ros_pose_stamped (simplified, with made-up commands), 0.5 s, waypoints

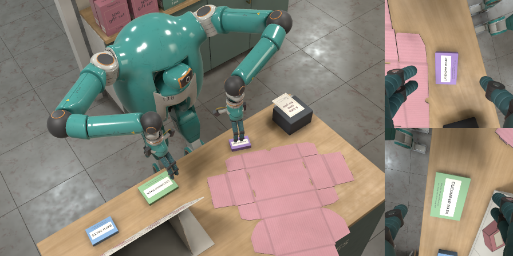R 411 -226 133, -1 -1 -100, 96 29 -1, 120, tips 0 -68 147, 12 68 148, -12 68 148. L 410 101 108, 0 1 -100, -94 35 0, 88, tips 0 53 146, 12 -52 147, -12 -52 147. Base. Camera 1313 -516 1459, -57 28 -77, 52 85 -8
right_pose: {position: {x: 0.4109, y: -0.2264, z: 0.1334}, orientation: {x: -0.597, y: -0.802, z: 0.004, w: 0.001}}
right_gripper: {position: 0.1196}
right_thumb: {thumb_x: 0.0000, thumb_y: -0.0684, thumb_z: 0.1466}
right_index: {index_x: 0.0115, index_y: 0.0683, index_z: 0.1477}
right_middle: {middle_x: -0.0115, middle_y: 0.0683, middle_z: 0.1477}
left_pose: {position: {x: 0.4103, y: 0.1010, z: 0.1079}, orientation: {x: -0.569, y: 0.823, z: 0.003, w: 0.002}}
left_gripper: {position: 0.0878}
left_thumb: {thumb_x: 0.0000, thumb_y: 0.0528, thumb_z: 0.1462}
left_index: {index_x: 0.0115, index_y: -0.0522, index_z: 0.1469}
left_middle: {middle_x: -0.0115, middle_y: -0.0522, middle_z: 0.1469}
base: {forward: 0.0000, left: 0.0000, turn_left: 0.000}

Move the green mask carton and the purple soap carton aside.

right_pose: {position: {x: 0.4111, y: -0.2389, z: 0.1050}, orientation: {x: -0.687, y: -0.727, z: 0.004, w: 0.001}}
right_gripper: {position: 0.1256}
right_thumb: {thumb_x: 0.0000, thumb_y: -0.0717, thumb_z: 0.1451}
right_index: {index_x: 0.0115, index_y: 0.0710, index_z: 0.1465}
right_middle: {middle_x: -0.0115, middle_y: 0.0710, middle_z: 0.1465}
left_pose: {position: {x: 0.4104, y: 0.1009, z: 0.1078}, orientation: {x: -0.569, y: 0.822, z: 0.003, w: 0.002}}
left_thumb: {thumb_x: 0.0000, thumb_y: 0.0529, thumb_z: 0.1461}
left_index: {index_x: 0.0115, index_y: -0.0525, index_z: 0.1469}
left_middle: {middle_x: -0.0115, middle_y: -0.0525, middle_z: 0.1469}
base: {forward: -0.0001, left: 0.0002, turn_left: 0.000}
